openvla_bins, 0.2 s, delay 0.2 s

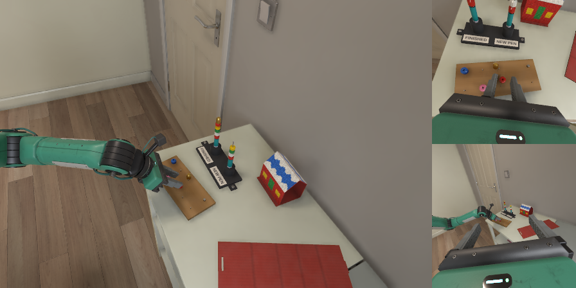R -136 243 247, 23 -56 79, 97 19 -15, 110. L -121 107 835, 58 36 73, 37 69 -63, 30. Base. Camera 737, 7 -69 -72

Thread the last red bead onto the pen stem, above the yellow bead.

128 128 128 128 128 128 255 131 133 136 128 128 128 69 128 128 128
